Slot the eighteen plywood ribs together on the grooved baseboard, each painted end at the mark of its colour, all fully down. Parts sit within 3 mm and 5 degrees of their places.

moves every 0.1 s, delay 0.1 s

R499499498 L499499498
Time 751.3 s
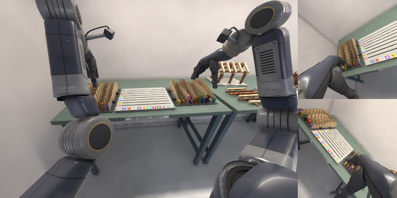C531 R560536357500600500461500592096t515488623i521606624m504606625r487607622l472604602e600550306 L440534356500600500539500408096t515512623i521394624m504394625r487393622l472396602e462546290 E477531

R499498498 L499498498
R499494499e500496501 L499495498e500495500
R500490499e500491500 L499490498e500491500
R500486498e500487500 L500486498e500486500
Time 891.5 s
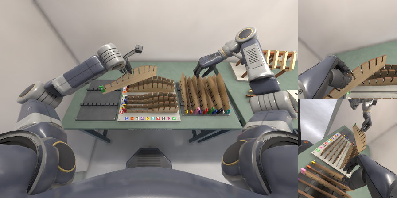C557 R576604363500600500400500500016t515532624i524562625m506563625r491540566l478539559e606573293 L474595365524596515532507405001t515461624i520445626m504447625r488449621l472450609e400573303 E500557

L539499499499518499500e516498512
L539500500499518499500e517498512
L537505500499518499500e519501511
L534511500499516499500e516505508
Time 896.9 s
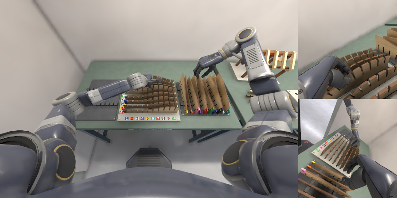C557 R576604363500600500400500500016t515532624i524562625m506563625r491540566l478539559e606573293 L502629364525596509493511401001t515462624i522445626m504447625r487449622l472450609e413590304 E500557

L499503499500502500500
L499501499500502500500
L499501499500503500500e497496501
L499501499500503500500
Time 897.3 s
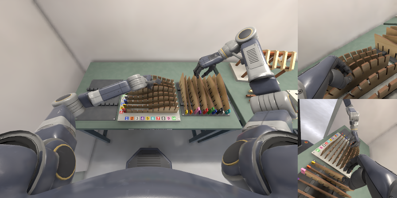C557 R576604363500600500400500500016t515532624i524562625m506563625r491540566l478539559e606573293 L502631364525596509491511401001t515462624i522446626m504447625r487449622l472450609e413591303 E500557

L499500499500503500500
L499500498500500500500
L499501499500498500500
L500501499500498500500
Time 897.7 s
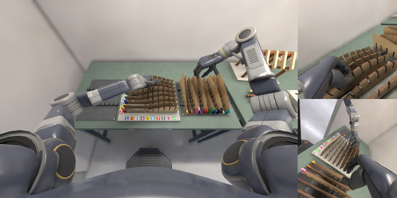C557 R576604363500600500400500500016t515532624i524562625m506563625r491540566l478539559e606573293 L502631364525596508488511401001t515462624i522445626m504447625r487449622l472450609e412590303 E500557

L499500499
hold
hold
hold
L499501499503500499500t501482493i498511495m500503498r501505498
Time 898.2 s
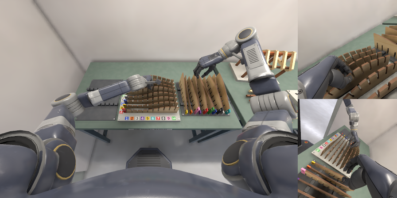C557 R576604363500600500400500500016t515532624i524562625m506563625r491540566l478539559e606573293 L502631364525596508490511401001t515462624i522446626m504447625r487449622l472450609e413590303 E500557

L500502499506500499500
L501503498509500499500
L503504498512500499500
L501507497514500499500e499517486
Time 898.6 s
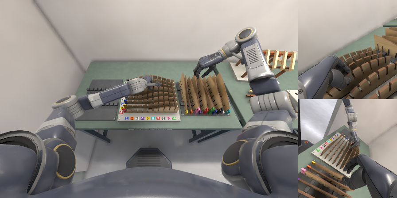C557 R576604363500600500400500500016t515532624i524562625m506563625r491540566l478539559e606573293 L502632364526595516490519402001t515462624i522445626m504447625r487449622l472450609e412593301 E500557

L499508497514500497500e496519481
L497510497514500496500
L496511497513500496500t499484494i499514495
L498508497508501498500
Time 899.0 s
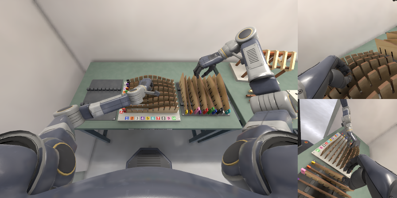C557 R576604363500600500400500500016t515532624i524562625m506563625r491540566l478539559e606573294 L502634364529589535491539408001t516460623i522444626m504446625r487449622l472450609e411602293 E500557

hold
L500502500501500500500
L499501500
L499501500
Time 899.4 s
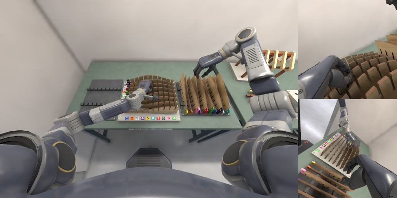C557 R576604363500600500400500500016t515532624i524562625m506563625r491540566l478539559e606573294 L502635364531586541491546412001t516460623i523443627m504446625r487449622l472450609e410605289 E500557

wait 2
Lt498486495i497516494r501506497
Lt498489497i498512496m500504499r501504498
L499501499t499496499i500504499m500501500r500501499
Lt500501500i501499500m500499500r500499500l500499500
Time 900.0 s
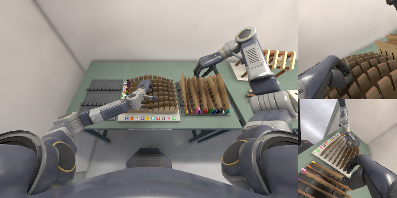C557 R576604363500600500400500500016t515532624i524562625m506563625r491540566l478539559e606573294 L501635364531586541491546412001t516461624i522443627m504446626r487449622l472450609e410605288 E500557

Lt500502500i501498500m500498500r500498500l500497500
Lt500503499i500497499m500496499r500497500l500496500
Lt500503499i500496499m500496499r500496500l500495500
L500500499t500503500
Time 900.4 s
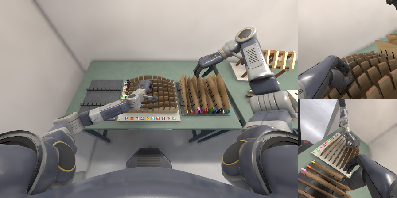C557 R576604363500600500400500500016t515532624i524562625m506563625r491540566l478539559e606573294 L501636364531586541491546412007t516463623i523440626m504443625r487446622l472447609e410605288 E500557

Li500497500m500497500r500496500l500497500
L499497499t499502501i499499500r501493500l500493500
L499485499i499501500l500493500
L499474499i499501499r501496499l500494500
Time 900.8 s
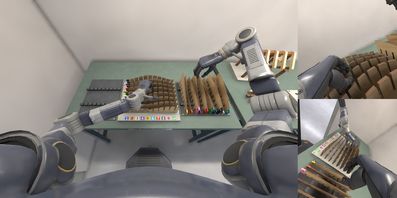C557 R576604363500600500400500500016t515532624i524562625m506563625r491540566l478539559e606573294 L501635364531586541491546412013t516466624i522437626m504439625r487440622l472441609e410606288 E500557

L500479499t499501500i499502499e503502500
Le510518485
Le515526477
Lr500501500e518526475
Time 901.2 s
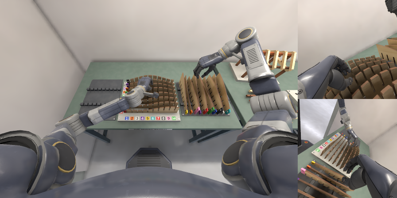C557 R576604363500600500400500500016t515532624i524562625m506563625r491540566l478539559e606573293 L502628364531586541491546412013t515467624i521439625m504439625r488438621l472436609e411607286 E500557

Le520524476
Le521521477
Le522518478
Le522516480
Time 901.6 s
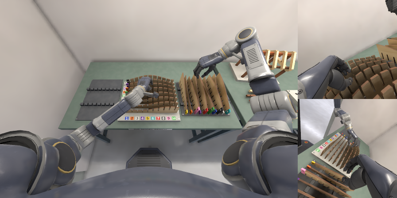C557 R576604363500600500400500500016t515532624i524562625m506563625r491540566l478539559e606573294 L501628364531586541491546412014t515467624i521439625m504439625r488438621l472436609e422620274 E500557

L498494498t500501500i500499500m500499500r500499500l500499500e518511486
L497475498500501500500e506500506
L494459499500503501500e492489523
L484464500499508504500e478483523
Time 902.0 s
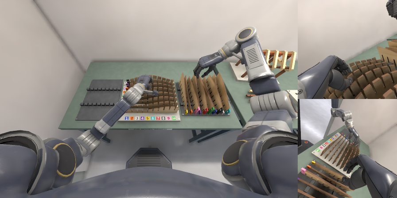C557 R576604363500600500400500500016t515532624i524562625m506563625r491540566l478539559e606573294 L500619364531586541489546412015t515468624i521438625m504438625r488438621l472435609e425620275 E500557

L475478500499514506500e468481514
L470488499499517506500e462480507
L469493498498517507500e460476505
L470495498498517507500e461472506
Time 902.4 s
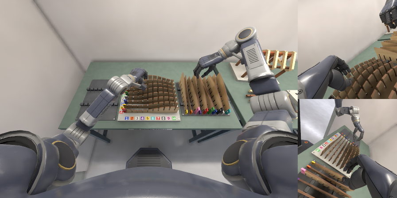C557 R576604363500600500400500500016t515532624i524562625m506563625r491540566l478539559e606573294 L489613363531590532465542416015t515468624i521438625m504438625r488438621l472435609e410612278 E500557

L471496499498517507500
L471496500498517507500
L471496499498517507500
L471495499498517507500
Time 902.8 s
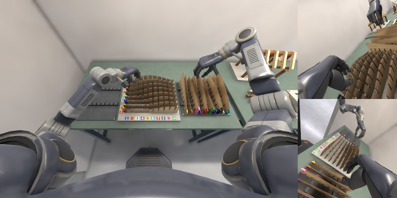C557 R576604363500600500400500500016t515532624i524562625m506563625r491540566l478539559e606573294 L478611363528593523443535425015t515468624i521438625m504438625r488438621l472435609e399602280 E500557

L471495499498517507500
L472495498498518506500
L472495498498518506500
L472495499498517507500
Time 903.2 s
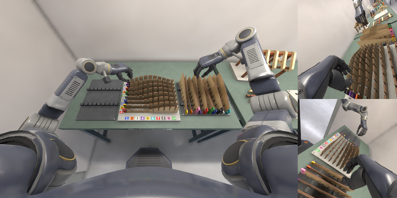C557 R576604363500600500400500500016t515532624i524562625m506563625r491540566l478539559e606573294 L465610363523596514423527442015t515468624i521438625m504438625r488438621l472435609e392593281 E500557

L472495499499517507500
L473496499499517507500e496480512
L473496499498517508500
L472495499498517508500
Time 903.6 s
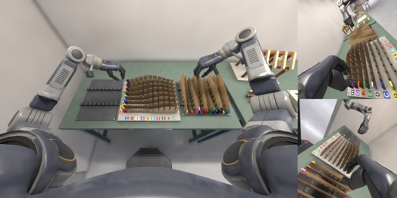C557 R576604363500600500400500500016t515532624i524562625m506563625r491540566l478539559e606573293 L452608363515599507408516463015t515468624i521438625m504438625r488438621l472435609e389585285 E500557

L472495498498517507500
L472496498498517507500
L474496498499516507500e502479514
L478496499499513506500e501479511
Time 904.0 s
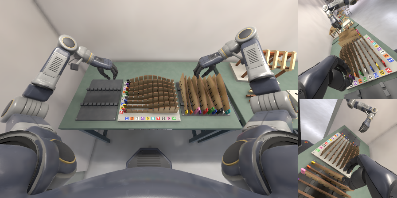C557 R576604363500600500400500500016t515532624i524562625m506563625r491540566l478539559e606573293 L440606362505600501401506488015t515468624i521438625m504438625r488438621l472435609e389577290 E500557

L484497499499510504500e502484509
L492499499e502491506
L498500498500502501500e502497504
L499500498500500501500
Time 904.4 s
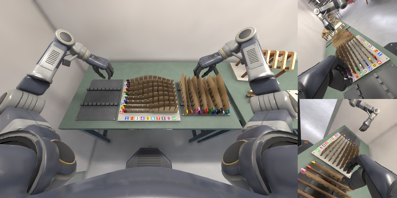C557 R576604363500600500400500500016t515532624i524562625m506563625r491540566l478539559e606574293 L434606362501600500400501500015t515468624i521438625m504438625r488438621l472435609e389571293 E500557

L500499499
hold
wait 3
L501500498
hold
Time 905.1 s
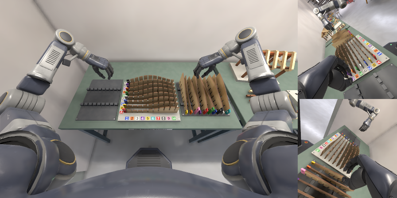C557 R576604363500600500400500500016t515532624i524562625m506563625r491540566l478539559e606573293 L434605362500600500400500500015t515468624i521438625m504438625r488438621l472435609e389571293 E500557

hold
L500500499
Lt500502501i500497501m500501500
Lt500512503i499486503m501509492r500505497l501502500
Lt500527502i497470502m502518474r501518483l504514493
Lt501535499i496464498m502518458r502523464l507525477
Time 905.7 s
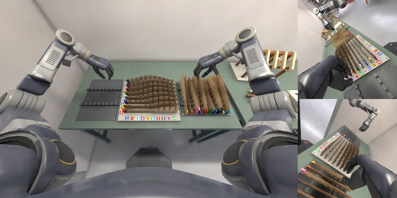C557 R576604363500600500400500500016t515532624i524562625m506563625r491540566l478539559e606573293 L434606362500600500400500500020t515472625i521433627m504441623r488439621l472436609e389571293 E500557

Lt500532496i495471495m502508461r502516454l506523458
Lm501501479l502511460
Li498494498m500500493
Lm500499496r500500495l500499494
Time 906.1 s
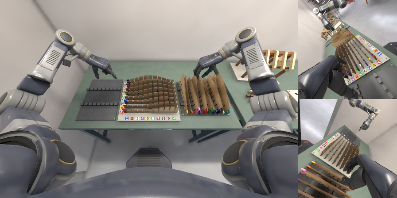C557 R576604363500600500400500500016t515532624i524562625m506563625r491540566l478539559e606573293 L434606362500600500400500500067t515509624i516396624m506457578r490461574l479463569e389571293 E500557

Ll501500498
Lr501500498l500500498 B503496500
Lr500500498 B512487500
B523476499
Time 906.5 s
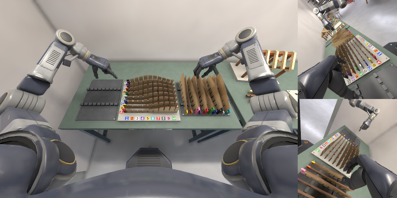C557 R576603363500600500400500500016t515532624i524562625m506563625r491540566l478539559e607574294 L434606362500600500400500500072t515512623i515394623m506456574r490461569l479462561e390571294 E500557

Lr500499499 B532468499
Lr500499499 B535464499
B534465499
Lr500499499 B527472499
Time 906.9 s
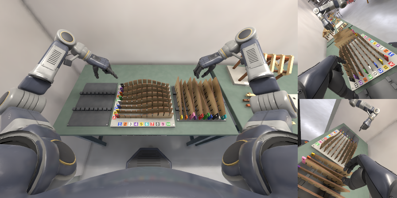C557 R577604363500600500400500500016t515532624i524562625m506563625r491540566l478539559e606573294 L435606363500600500400500500072t515512623i515394624m506456574r490460567l478461560e390571294 E500557

B516484500
hold
hold
hold
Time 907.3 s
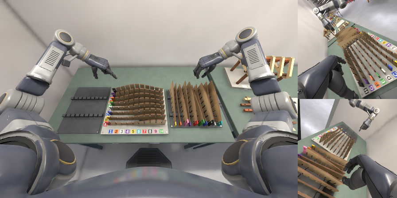C558 R575604362500600500400500500016t515532624i524562625m506563625r491540566l478539559e605574291 L433606361500600500400500500072t515512623i515394624m506456574r490460566l478461560e387571291 E500557

hold
hold
hold
hold
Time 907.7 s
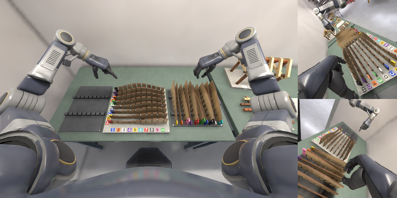C557 R576604363500600500400500500016t515532624i524562625m506563625r491540566l478539559e607573294 L434606362500600500400500500072t515512623i515394624m506456574r490460566l478461560e390571294 E500557

hold
hold
hold
R491505494502500500500 L500487499t501489502i500511502
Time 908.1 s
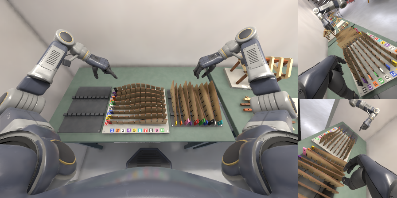C557 R576603363500600500400500500016t515532624i524562625m506563625r491540566l478539559e606574294 L434606362500600500400500500072t515512623i515394624m506456574r490460566l478461560e390571293 E500557

R482512488503500500500 L502473500t501482502i500518502
R474517481505500500500 L507465500t500483501i500517501
R468519477506500500500 L514466500499500500500t500488500i500512500
R464520475507500500500e499529478 L524477502t500488500i500512500e511484515
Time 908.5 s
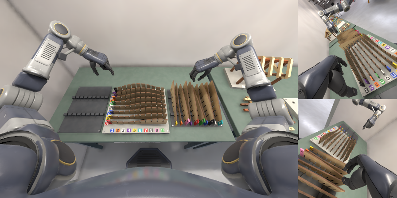C558 R569608358500600505400500500016t515532624i524562625m506563625r491540566l478539559e607581288 L435596362500600500400500500048t516497625i515411625m506456574r490460566l478461560e390567295 E500557

R464521475507500501500e498527478 L534490505498500500500t500484500i500512500e515490517
R465521476507500501500 L539497506498500500500i500512500e518494519
R466523478506500500500 L539499506498500500500t500490500i500512500
R471528480505500500500 L534499504498500500500t500492500i500510500
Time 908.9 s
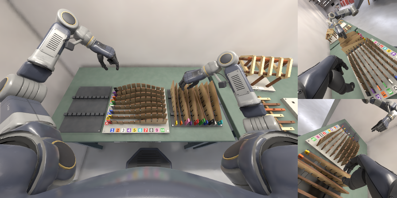C557 R552619347500599516400500500016t515532624i524562625m506563625r491540566l478539559e605596276 L451590365500600497400500500023t515479625i515426625m506456574r490460566l478461560e397562304 E500557

R478532484504500501500 L527500503t500493500i500505500
R487530490 L515499501t500497500i500504500
R495524495501500500500 Lt500499499i500503499
R499513498 Lt500494498i500509498m500500498r500500498l501499499
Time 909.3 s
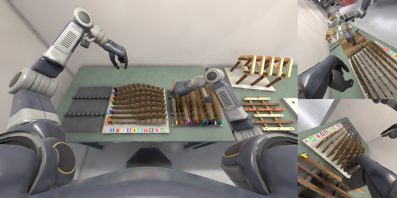C557 R544630342500598521400500500016t515532624i524562625m506563625r491540566l478539559e601604270 L460590366500600495400500500013t515473625i515434626m506456574r490460566l478461560e401562307 E500557

R500504499 Lt500497499i500503499m500501500r500500499l501499500
Lt500494499i500505499m500500499r500500499l500499499
Lt501491498i501507498m500500497r500500497l500500497
Lt501492498i501506498m500500497
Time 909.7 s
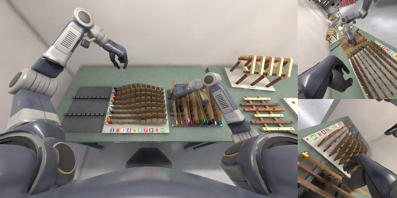C557 R544634342500598521400500500016t515532624i524562625m506563625r491540566l478539559e600606268 L460590366500600495400500500006t515469623i516439624m506457574r490460565l479461559e401562307 E500557

Lt499505502i499493502m500500502r500500502l500500501
Lm500500502r500500502l500500502
Lt499508502i499492502m500500502
R500504499 Lm500500501r500500501l500500501
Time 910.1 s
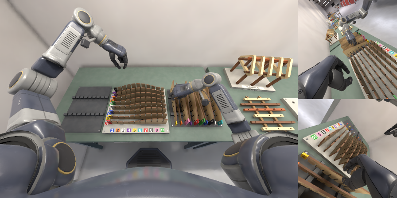C557 R544634342500598521400500500016t515532624i524562625m506563625r491540566l478539559e600606268 L460590366500600495400500500006t515468624i515438625m507456573r490460565l479461558e401562307 E500557

R501512500500499500500
R501517500
R501517499e498503497 L500500499
R500512499
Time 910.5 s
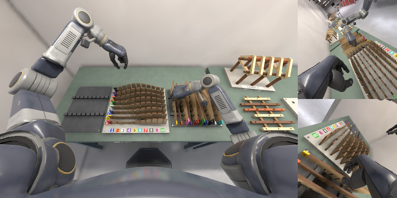C557 R544638343500598521400500499016t515532624i524562625m506563625r491540566l478539559e599607267 L460590366500600495400500500010t515471624i515436625m507456574r490460566l478461559e401562307 E500557

R500505499
hold
hold
Rt500505500i500496500m500495500
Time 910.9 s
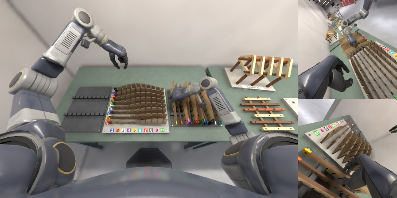C557 R544642343500598521400500499016t515532624i524562625m506563625r491540566l478539559e599608266 L460590366500600495400500500010t515471624i515436625m507456574r490460566l478461559e401562307 E500557

hold
Rt500505500i500496500m500495500
Rt500505500i500495500m500495500
Rt500504500m500495500
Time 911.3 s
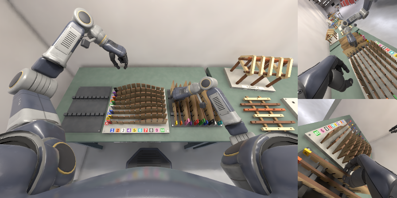C557 R544642343500598521400500499005t515537625i524558625m506557626r491540566l478539559e599608266 L460590366500600495400500500010t515471624i515436625m507456574r490460566l478461559e401562307 E500557

Rt500505500i500495500m500497500
Rt500504499i500499500m500498499
Rt501512496i499496498m499495497r499500498l501500499
Rt502519492i498492496m499491495r500500497l501500497
Rt502521491i498490496m499490495
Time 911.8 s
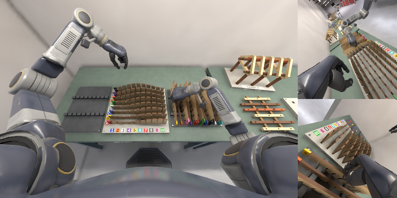C557 R544642343500598521400500499003t515538625i524556626m507556626r490540565l479539559e599608267 L460590366500600495400500500010t515471624i515436625m507456574r490460566l478461559e401562307 E500557

Ri498490496m499489495r500500497l501500497
Rr500500497l501500498
Rl500500498
Rr500500497l500500498
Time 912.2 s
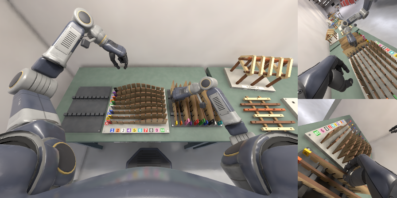C557 R544642343500598521400500499001t515539624i524555625m506555626r491540561l479539555e599608266 L460590366500600495400500500010t515471624i515436625m507456574r490460566l478461559e401562307 E500557

hold
Rr500501497l500501498
hold
hold
Rr499501499l500501499
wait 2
R500489499r500501499l500501499
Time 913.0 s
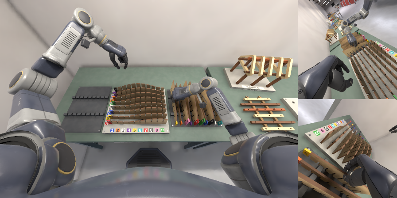C557 R544642343500598521400500499001t515539624i524555625m506555626r490541557l478541552e599608266 L460590366500600495400500500010t515471624i515436625m507456574r490460566l478461559e401562307 E500557

R500478499501500500500
R496466498504500502500
R493458498506501504500
R494451498505501503500e510486510 L500499498
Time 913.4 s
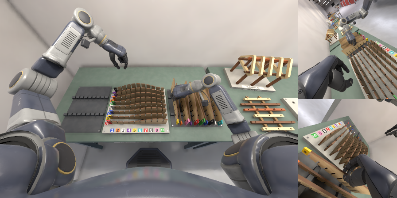C557 R543633343499597524400499499001t515539624i524555625m506555626r490542556l478542551e600606268 L460590366500600495400500500010t515471624i515436625m507456574r490460566l478461559e401562307 E500557

R496447498e513478518
R494446498501500501500e511475524
R488450499e507475526
R471467498e499481528
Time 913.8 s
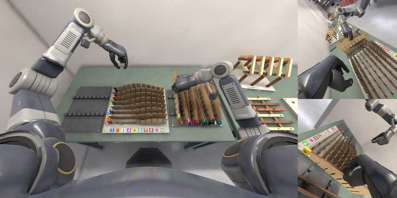C557 R541611342496596528400496500001t515539624i524555625m506555626r490542556l478542551e605598274 L460590366500600495400500500010t515471624i515436625m507456574r490460566l478461559e401562307 E500557

R454485496e489489530
R446495495e483494530
R445498496e480495530
R445500496e476494531
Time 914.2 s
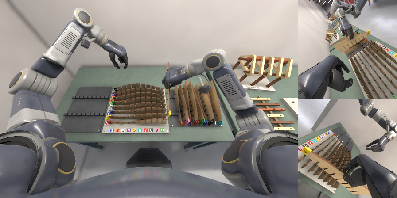C557 R524602341496596528400496500001t515539624i524555625m506555626r490542556l478542551e601592287 L460590366500600495400500500010t515471624i515436625m507456574r490460566l478461559e401562307 E500557

R446500495e473494531
R446500495e470492530
R446500496e467491529
R447499496e464491527
